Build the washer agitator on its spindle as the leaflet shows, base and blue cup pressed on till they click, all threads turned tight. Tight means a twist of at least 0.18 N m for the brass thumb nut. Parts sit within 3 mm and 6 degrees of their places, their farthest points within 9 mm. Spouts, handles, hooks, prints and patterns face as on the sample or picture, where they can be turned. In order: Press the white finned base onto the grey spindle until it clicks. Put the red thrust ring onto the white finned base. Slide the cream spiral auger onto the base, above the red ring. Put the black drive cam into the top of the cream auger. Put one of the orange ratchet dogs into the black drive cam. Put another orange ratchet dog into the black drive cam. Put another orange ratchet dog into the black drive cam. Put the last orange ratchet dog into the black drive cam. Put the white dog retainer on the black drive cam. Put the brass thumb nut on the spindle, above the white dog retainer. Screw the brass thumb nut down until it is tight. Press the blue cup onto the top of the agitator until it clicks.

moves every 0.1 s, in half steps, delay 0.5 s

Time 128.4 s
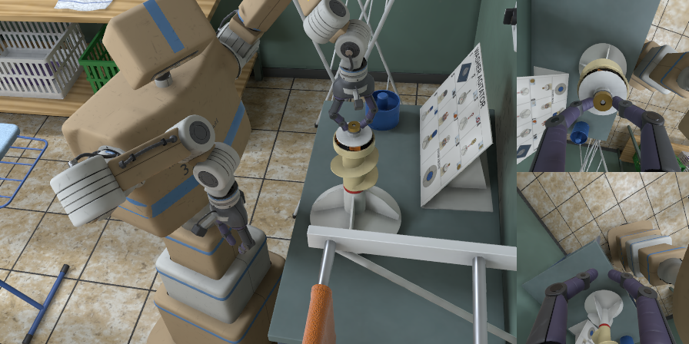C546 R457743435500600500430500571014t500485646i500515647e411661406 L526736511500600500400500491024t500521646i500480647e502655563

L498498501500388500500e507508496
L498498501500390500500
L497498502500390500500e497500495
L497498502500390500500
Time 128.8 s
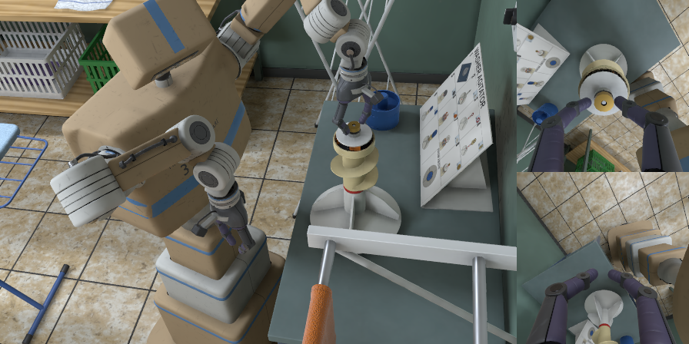C546 R457743435500600500430500571014t500485646i500515647e411661406 L526736511500600500427500432035t500526646i500474647e505658564

L497496502500390500500e497498495
L498498501500390500500
L499498503500388500500e497498495
L499498503500390500500
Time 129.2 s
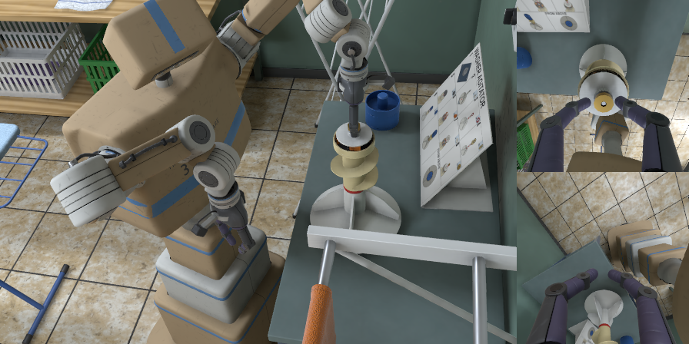C546 R457743435500600500430500571014t500485646i500515647e411661406 L526736511500600500497500400036t500527646i500474647e507660564

L497498502500390500500e497498495
L497498502500388500500
L497498502500388500500e497498495
L498498501500388500500
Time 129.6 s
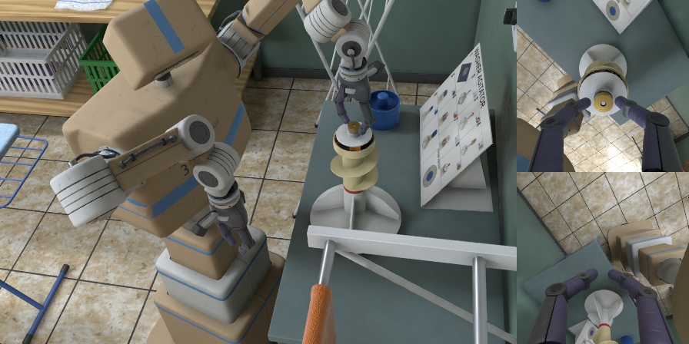C546 R457743435500600500430500571014t500485646i500515647e411661406 L526736511500600500569500428036t500527646i500474647e507660564

L498498501500388500500e499498494
L498498501500388500500
L498498504500388500500e498498497
L498498504500388500500
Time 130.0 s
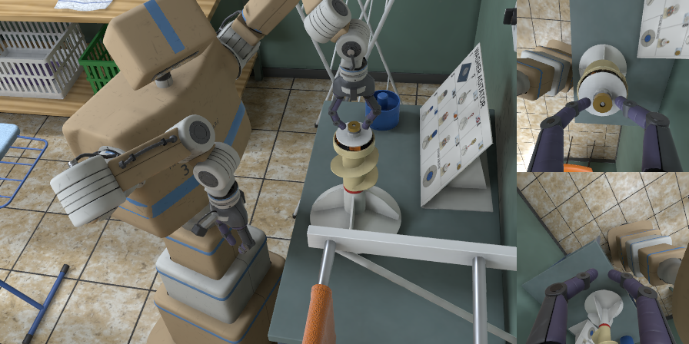C546 R457743435500600500430500571014t500485646i500515647e411661406 L526736511500600500600500498036t500527646i500474647e507660564

L497496502500392500500e498500497
L498498501500388500500t500494500i500505500
L498498501500390500500e498498497
L498498501499394498500t500494500i500505500
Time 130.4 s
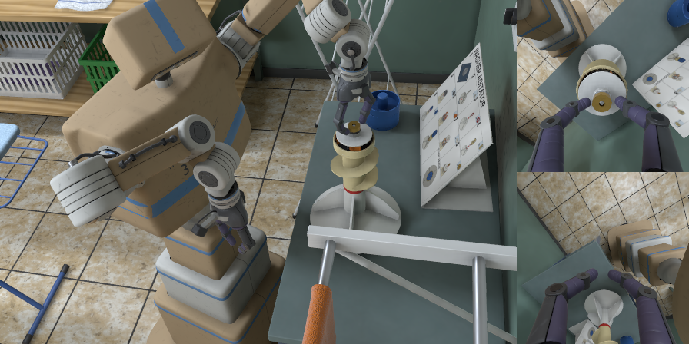C546 R457743435500600500430500571014t500485646i500515647e411661406 L526736511500600500572500570036t500527646i500474647e507660564

L497496502499434498500t500494500i500505500
L498498504500472500500t500498499i500502499
Lt500490496i500515495
Lt500483492i500527488
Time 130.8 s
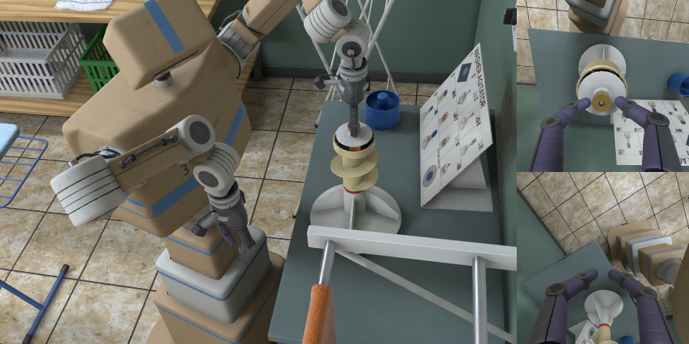C546 R457743435500600500430500571014t500485646i500515647e411661406 L526736511500600500501500600034t500525646i500475647e507660564

L498498501500508500500t500477489i500534483
L498498501500546500500t500478490i500533484e489492497
L498496501500586500500
L497496502500606500500t500484494i500524490
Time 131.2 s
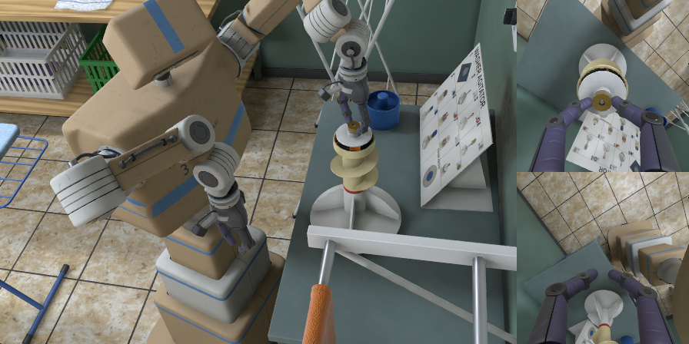C546 R457743435500600500430500571014t500485646i500515647e411661406 L526736511500600500452500588026t500520647i500477647e508660564

L497496502500608500500t500483493i500526489
L497496502500612500500t500485494i500523491
L497496502500610500500t500483493i500526489e496498498
L498496504500612500500t500480492i500530487
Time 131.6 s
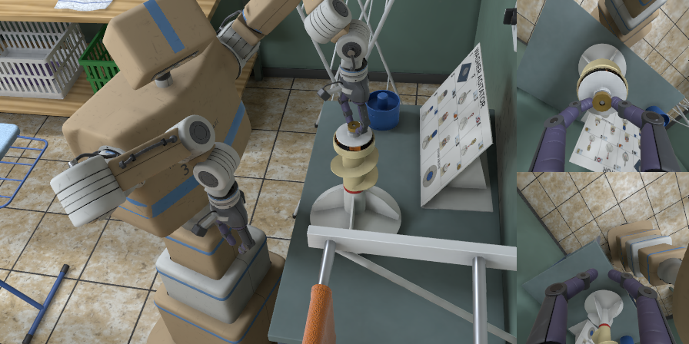C546 R457743435500600500430500571014t500485646i500515647e411661406 L526736511500600500464500593022t500518645i500480646e507660564

L498496504500614500500t500478490i500532484e505506497
L496496505500612500500i500533484
L496496505500612500500e504504495
L496496505500610500500
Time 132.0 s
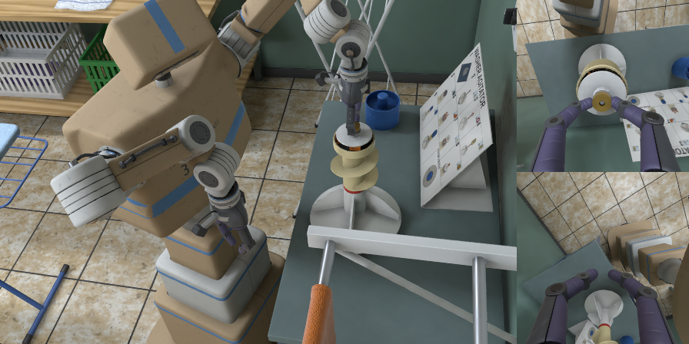C546 R457743435500600500430500571014t500485646i500515647e411661406 L526736511500600500538500592022t500519646i500479646e504657564

L496496505500612500500e504504495
L496496505502610499500
L497496506502610499500e503502494
L497496506500612500500
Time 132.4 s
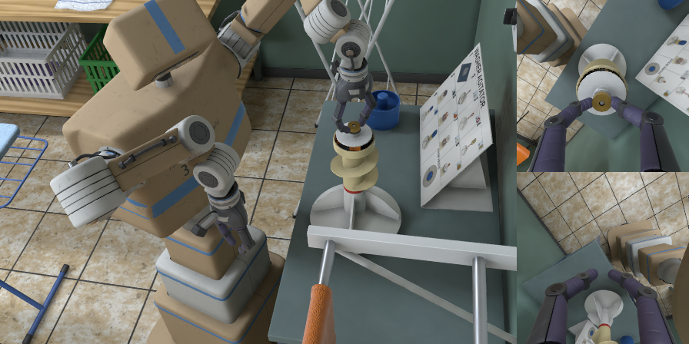C546 R457743435500600500430500571014t500485646i500515647e411661406 L527736511500600500593500537022t500518645i500479646e504657564

L499496505500612500500e502504496
L499496505500608500500
L499496505500610500500e503504494
L499496505500612500500
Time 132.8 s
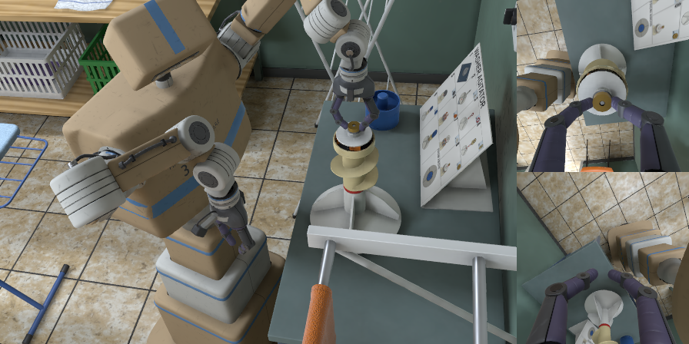C546 R457743435500600500430500571014t500485646i500515647e411661406 L526736511500600500591500459022t500518646i500480646e504657564

L501496506500612500500e502502496
L499496505500610500500e504504495
L499496505500610500500i500530485
L499496505500614500500e501502495
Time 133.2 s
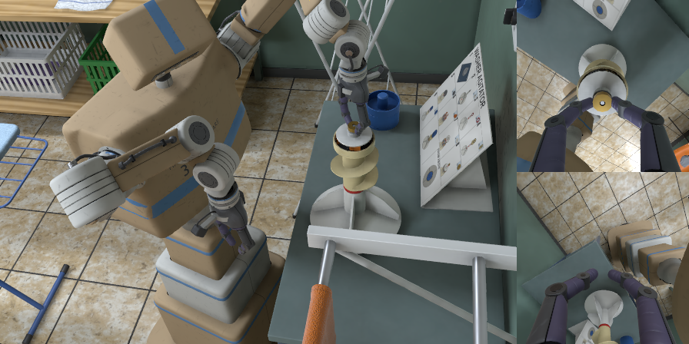C546 R457743435500600500430500571014t500485646i500515647e411661406 L526736511500600500535500406022t500519646i500480646e504657564

L500496504500608500500
L500498504500584500500
L499498503500492500500
hold
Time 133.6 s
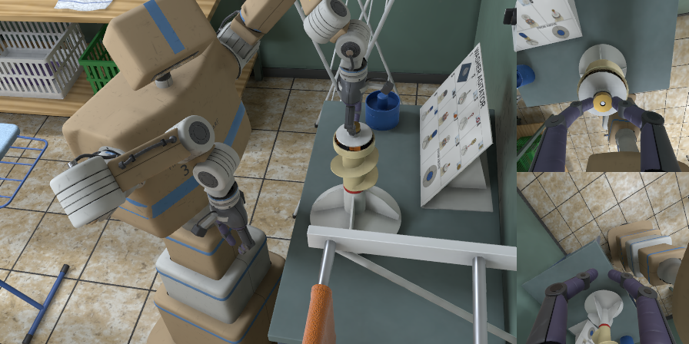C546 R457743435500600500430500571014t500485646i500515647e411661406 L526736511500600500459500409021t500519646i500481646e504657564

hold
hold
hold
Lt500480492i500526489
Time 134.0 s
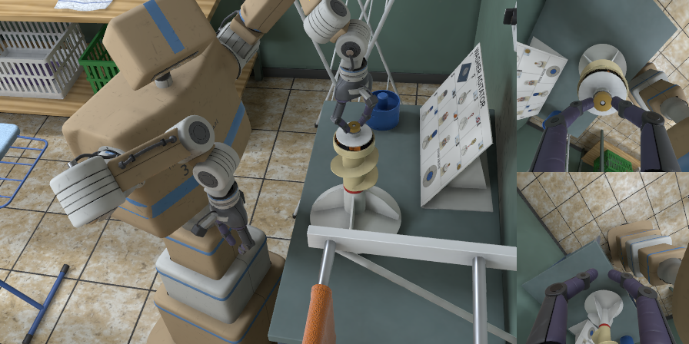C546 R457743435500600500430500571014t500485646i500515647e411661406 L526736511500600500409500459022t500519646i500481646e504657564

Lt500492497i500511496
Lt500501500i500499500
Lt500503500i500497500
Lt500504500i500496500
Lt500506500i500494500
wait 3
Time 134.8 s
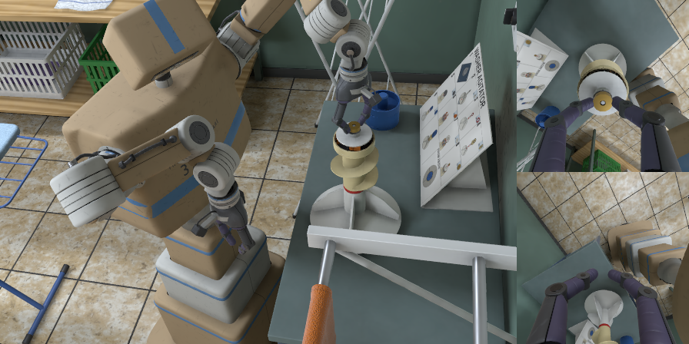C546 R457743435500600500430500571014t500485646i500515647e411661406 L526736511500600500417500444025t500521646i500480646e504657564

hold
L497496502
L497476502
L499450503500498500500t500504500i500496500
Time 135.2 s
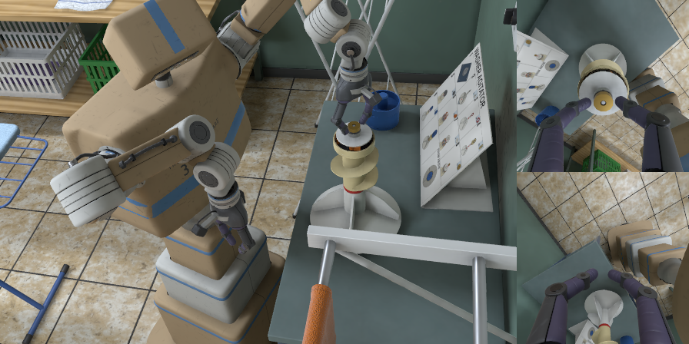C546 R457743435500600500430500571014t500485646i500515647e411661406 L526736511500600500417500444037t500527646i500474646e504657564

L514448527496484498500i500495500
L533466560491464493500
L549502587490456492500
L556536599493458492500t500501500
L559560600497456495500
L557570596497452495500e531542572
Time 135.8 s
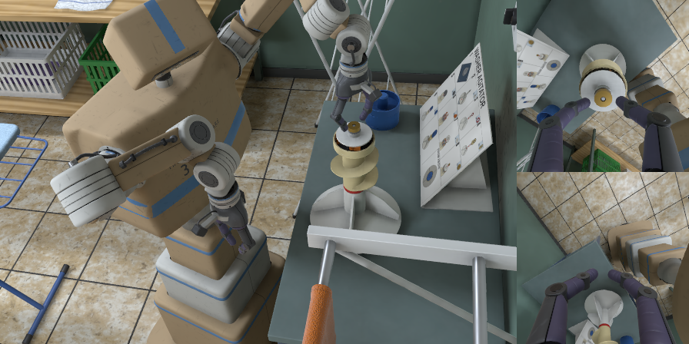C546 R457743435500600500430500571014t500485646i500515647e411661406 L526732511500600500417500444039t500528646i500473646e502656563

L553578594500444496500e531550565
L548580590500440496500e538562557
L549584587501434497500e537568548
L549584583502432499500
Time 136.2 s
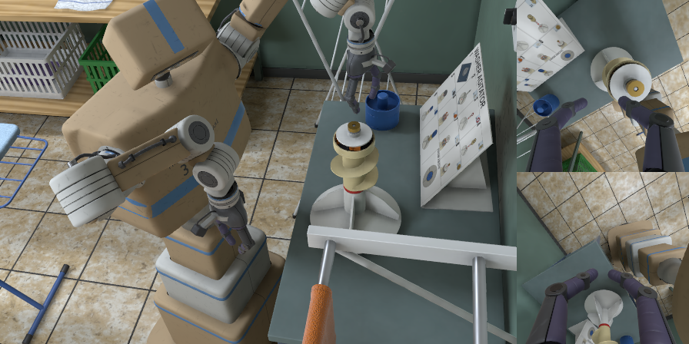C546 R457743435500600500430500571014t500485646i500515647e411661406 L535731526505600495435499424046t500532646i500469646e505657580

L546584582502430499500
L544582579502432499500e525564527
L541582581501430497500e521564527
L536578581501430497500e517564525
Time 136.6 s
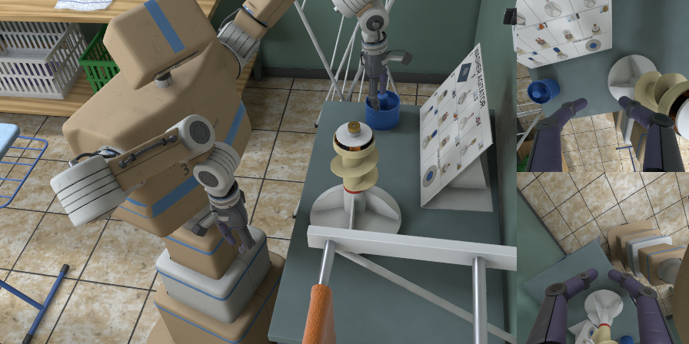C546 R457743435500600500430500571014t500485646i500515647e411661406 L547748546509600496469499405047t500532646i500468646e512668595

L530572587502430496500e510564529
L524568595504428495500
L508554604507432491500
L491542614510434489500
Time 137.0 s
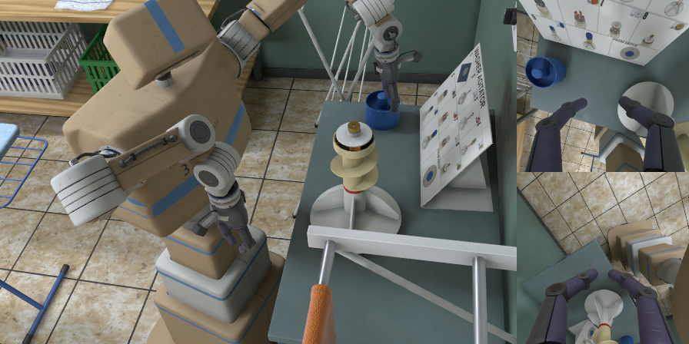C546 R457743435500600500430500571014t500485646i500515647e411661406 L557766564509600501518500402047t500532646i500468646e517682602

L476534614516436488500
L471534608521438488500
L478534578520450491500
L489534544517462493500e511524491
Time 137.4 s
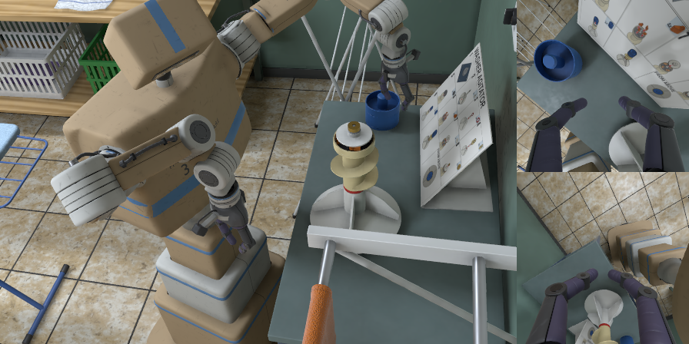C546 R458743435500600500430500571014t500485646i500515647e411661406 L564782582508599507563500423047t500532646i500468646e519694609

L495522519511476496500
hold
hold
hold
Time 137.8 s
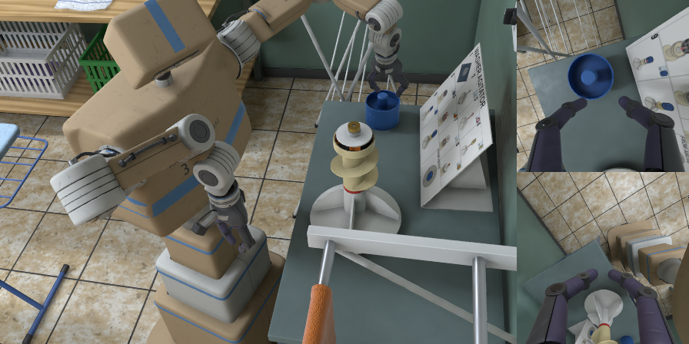C546 R457743435500600500430500571014t500485646i500515647e411661406 L560791606509597521591500460047t500532646i500468646e514702619

hold
hold
L496496498
hold
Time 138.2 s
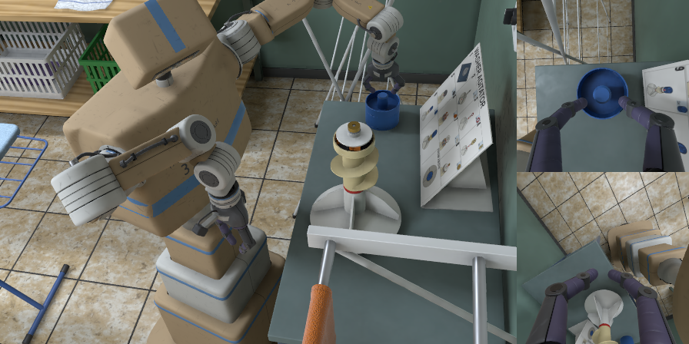C546 R458743435500600500430500571014t500485646i500515647e411661406 L559796612507595530598500478047t500532646i500468646e516705618

L496494498
hold
hold
L499512503
L499524505
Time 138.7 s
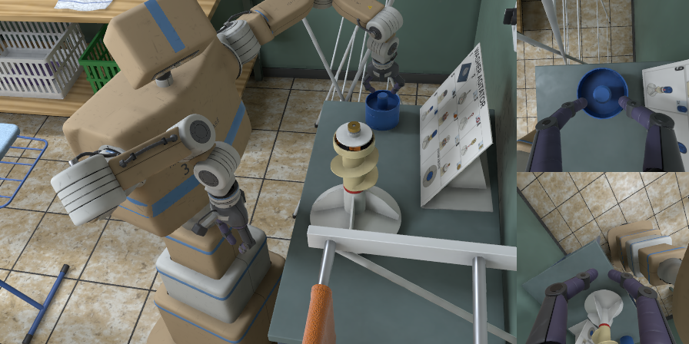C546 R457743435500600500430500571014t500485646i500515647e411661406 L559796612507595530597500477047t500532646i500468646e516705618

L500528507
L498524508e505522497
L498518508
L499514505t500495500i500504500
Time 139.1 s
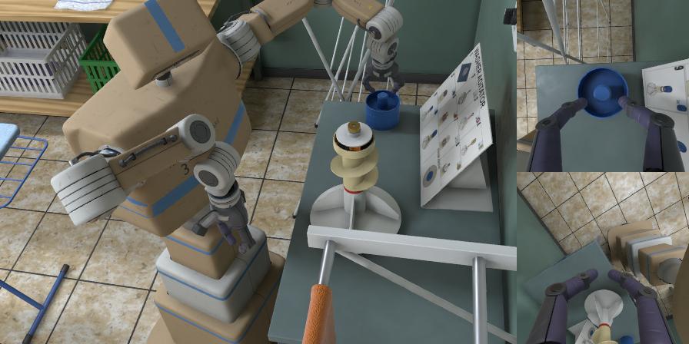C546 R457743435500600500430500571014t500485646i500515647e411661406 L559796612507595530597500477047t500532646i500468646e516705618

L499508503
Lt500495500i500504500
L497498499t500495500i500504500
L497498499t500495500i500504500
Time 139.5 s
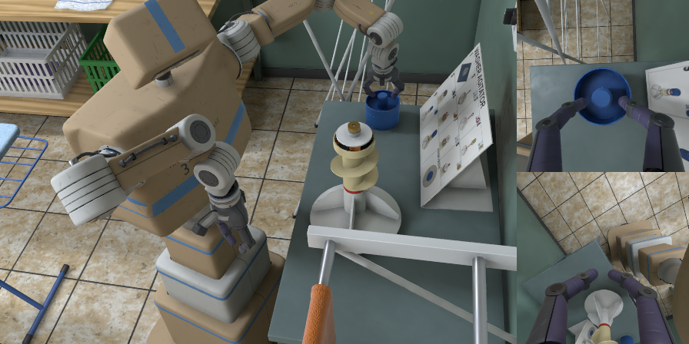C546 R458743435500600500430500571014t500485646i500515647e411661406 L560802613507595530597500477047t500532646i500468646e517708617

Lt500495500i500504500
Lt500495500i500504500
Lt500494498i500508498
Lt500481492i500528489
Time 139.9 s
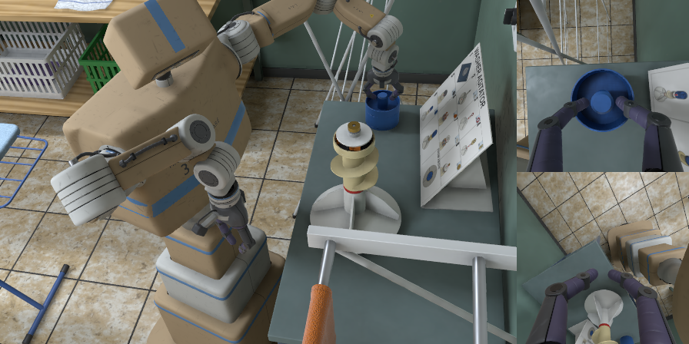C546 R457743435500600500430500571014t500485646i500515647e411661406 L560804614507595530597500477039t500527646i500472646e517709617

L497492499t500469484i500545475
L497474499500504500500t500466480i500549469
L498452492500510500500t500465481i500549469
L503430466500522500500t500466481
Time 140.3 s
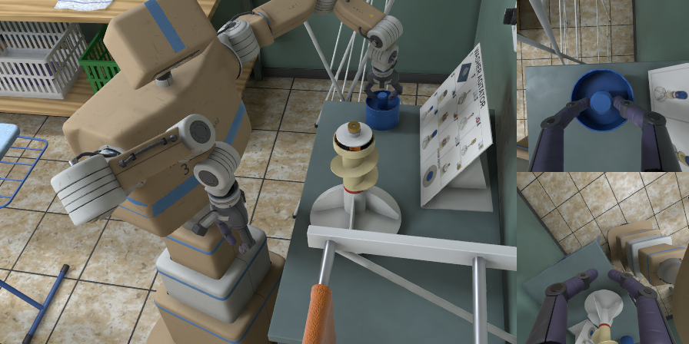C546 R457743435500600500430500571014t500485646i500515647e411661406 L560805614507595530597500477031t500522646i500475647e517710617

L508414435500534500500
L513412409500540500500
L515420399501538502500
L511420393501536502500
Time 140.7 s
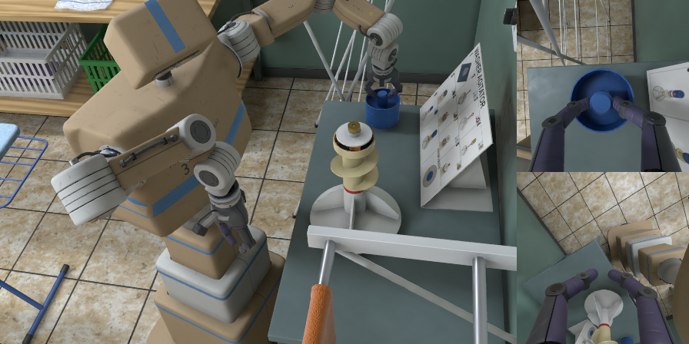C546 R458743435500600500430500571014t500485646i500515647e411661406 L560802614508595530597500476026t500520645i500477646e516709618

L506414396500534500500
L499410403500532500500
L493406409498530501500
L487400415498528501500
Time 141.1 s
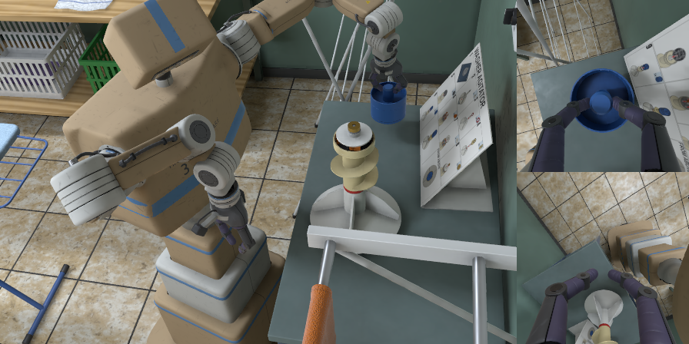C546 R457743435500600500430500571014t500485646i500515647e411661406 L562786600515595527589499454026t500520645i500477646e516703616

L483396417500528500500e475410438
L478394420500526500500e461404435
L473392423500524500500e456414438
L470390425500524500500e456428440
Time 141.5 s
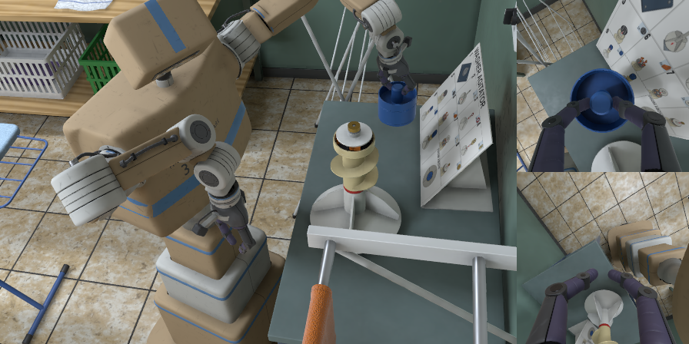C546 R457743435500600500430500571014t500485646i500515647e411661406 L564769579521595523575500434026t500520645i500477646e520689604

L468394426498524501500e450434439
L464396424498522501500e449442437
L459402422500522500500e445448435
L450406418500522500500e438452430
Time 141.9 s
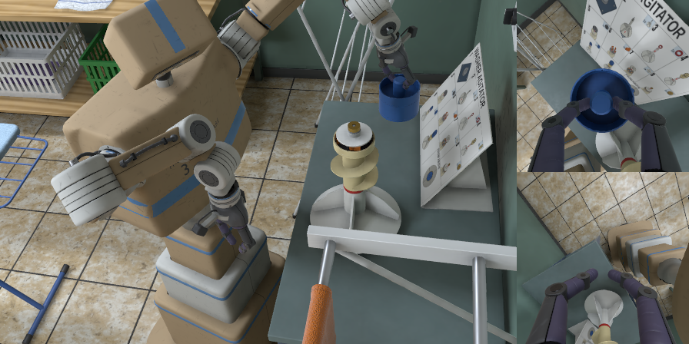C546 R457743435500600500430500571014t500485646i500515647e411661406 L561748562525595519560500420026t500520645i500477646e515672593

L442418418500522500500e439462432
L431430415500520500500e435468434
L420442412498518501500e435472436
L413458412498518501500
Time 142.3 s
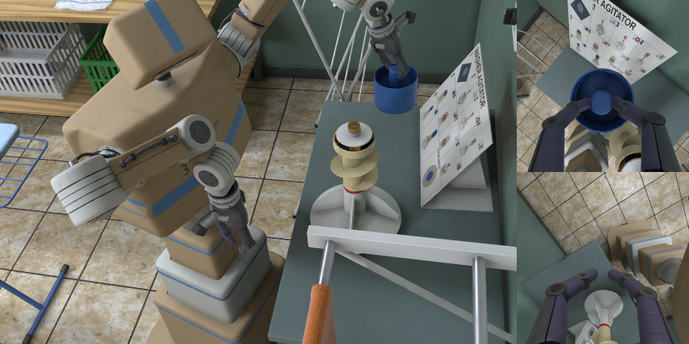C546 R457743435500600500430500571014t500485646i500515647e411661406 L555726546528595514546500411026t500520645i500477646e504657581

L413474419500518500500
L430494437500518500500
L451510457498518501500
L477512481498512501500
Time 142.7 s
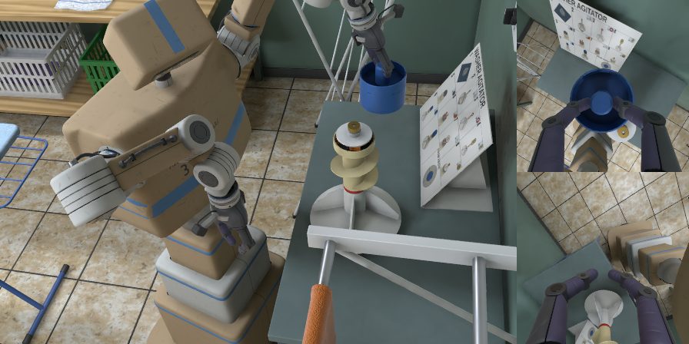C546 R457743435500600500430500571014t500485646i500515647e411661406 L543710528530595510532500405026t500520645i500477646e491648568

L491506496
hold
L499498503499500503500
hold
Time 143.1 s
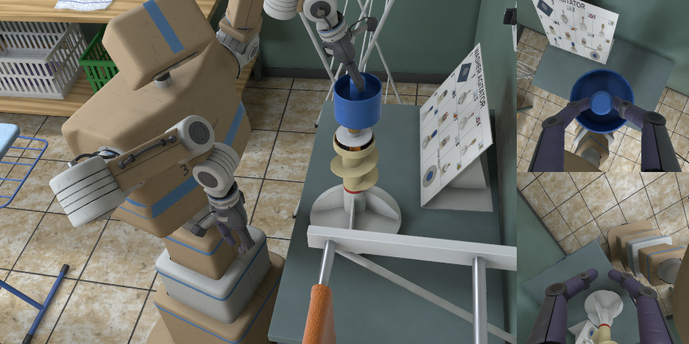C546 R457743435500600500430500571014t500485646i500515647e411661406 L527707512531595507520500402026t500520645i500477646e481645558

hold
hold
hold
L499498505
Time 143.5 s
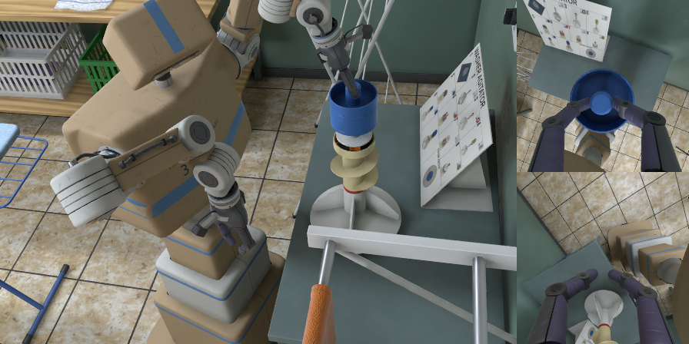C546 R457743435500600500430500571014t500485646i500515647e411661406 L525708510531595505516500401026t500520645i500477646e481645559

L500498507
hold
hold
L498498504
hold
